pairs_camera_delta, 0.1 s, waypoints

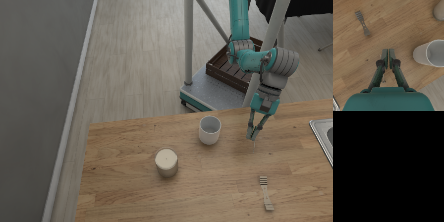R 270 75 712, -23 91 33, -91 -32 27, 2. Camera 1645, -8 -59 -81

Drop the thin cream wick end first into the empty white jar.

position x=+21 y=+21 z=+22 rotation rx=+8.7 ry=+1.7 rz=-6.7 grip=+22
